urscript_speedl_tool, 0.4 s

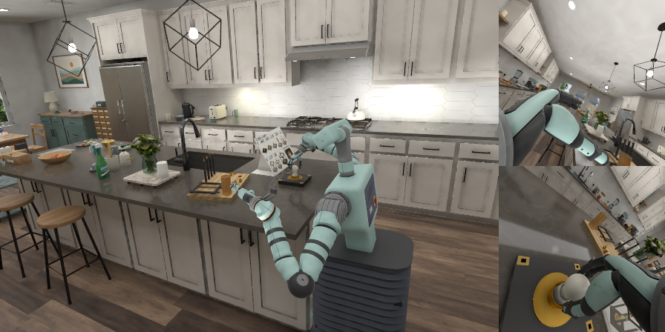R 262 688 2009, -1 100 0, -96 -1 -29, 49, tips 13 9 105, 20 71 105, 5 71 105. L -56 525 1301, -7 6 100, 91 42 4, 81, tips 13 10 103, 18 -89 104, 3 -89 105. Base. Camera 786, -2 31 95, 100 6 0

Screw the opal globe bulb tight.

speedl(in_tool([-0.001, 0.003, -0.001, 0.00, 0.00, -1.09]), a=5) # right
rq_move(124) # right
set_thumb([0.000, 0.013, 0.000]) # right
set_index([-0.002, 0.003, 0.000]) # right
set_middle([0.000, 0.005, -0.001]) # right
speedl(in_tool([-0.001, -0.001, 0.000, 0.00, 0.00, 0.00]), a=5) # left
rq_move(0) # left
set_thumb([0.000, 0.000, 0.000]) # left
set_index([0.000, 0.000, 0.000]) # left
set_middle([0.000, 0.000, 0.000]) # left
set_base([0.000, 0.000, 0.000])
